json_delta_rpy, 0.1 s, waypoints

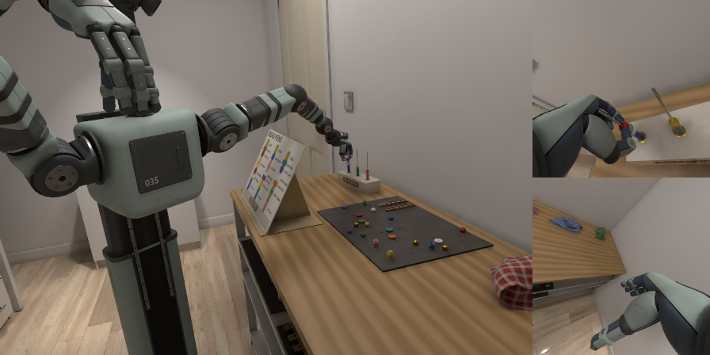R 516 -220 467, 0 0 -100, 100 0 0, 81, tips 13 -10 103, 18 89 104, 3 90 105, -11 90 102. L 81 858 100, 17 7 -98, 8 -100 -6, 4, tips 15 -26 90, 15 -50 92, 6 -37 54, -8 -35 48. Base. Camera 886 -377 482, -70 65 -28, 70 71 -9

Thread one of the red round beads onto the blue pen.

{"right": {"position": {"x": 0.1, "y": -0.8, "z": -0.1}, "rotation": {"roll": 0.1, "pitch": -0.1, "yaw": 0.0}}, "left": {"position": {"x": -0.4, "y": 0.3, "z": -2.1}, "rotation": {"roll": 0.1, "pitch": 0.1, "yaw": 0.0}, "grip": 0.00, "thumb": {"thumb_x": 0.4, "thumb_y": -3.9, "thumb_z": -1.5}, "index": {"index_x": 1.1, "index_y": 3.6, "index_z": -2.2}, "middle": {"middle_x": 0.0, "middle_y": 0.0, "middle_z": -0.1}, "ring": {"ring_x": 0.0, "ring_y": 0.0, "ring_z": -0.1}}}
